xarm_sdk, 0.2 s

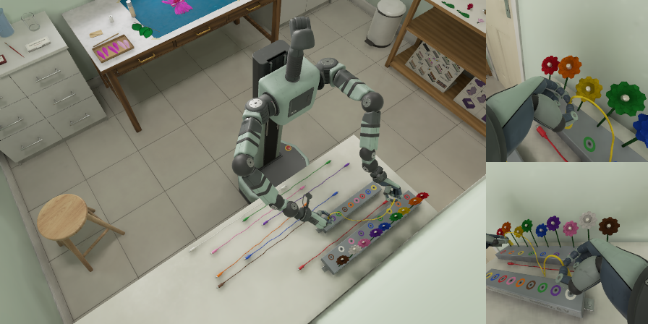R 599 -189 121, 8 86 -50, 100 -9 1, 0, tips 14 30 90, 16 44 92, 5 37 55, -9 35 49. L 714 95 112, 73 -47 -50, -50 -86 8, 0, tips 14 -31 91, 17 -45 93, 6 -38 53, -8 -36 48. Base. Camera 851 -800 1570, -43 27 -86, 58 82 -3
right.set_servo_cartesian([599.2, -189.1, 121.1, 178.8, -59.9, 85.9])
right.set_gripper_position(0)
right.move_thumb(14.2, 29.8, 90.5)
right.move_index(15.8, 43.9, 92.2)
right.move_middle(5.3, 37.3, 55.4)
right.move_ring(-8.6, 35.2, 49.0)
left.set_servo_cartesian([713.8, 94.9, 112.4, 171.2, -59.5, -22.4])
left.set_gripper_position(0)
left.move_thumb(14.0, -30.8, 90.5)
left.move_index(17.1, -45.2, 92.6)
left.move_middle(5.7, -38.0, 53.2)
left.move_ring(-8.3, -35.7, 47.7)
base.move(0.0, 0.0, 0.0)

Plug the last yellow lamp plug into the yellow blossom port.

right.set_servo_cartesian([618.7, -182.5, 109.7, 178.5, -59.5, 89.2])
right.move_thumb(14.7, 33.5, 88.7)
right.move_index(16.5, 40.1, 90.1)
right.move_middle(5.3, 37.4, 55.7)
right.move_ring(-8.5, 34.8, 48.4)
left.set_servo_cartesian([728.9, 89.7, 88.2, 171.1, -59.5, -22.3])
left.move_thumb(15.4, -38.1, 86.8)
left.move_index(17.3, -38.1, 88.4)
left.move_middle(5.8, -38.1, 52.9)
left.move_ring(-8.3, -36.7, 46.8)
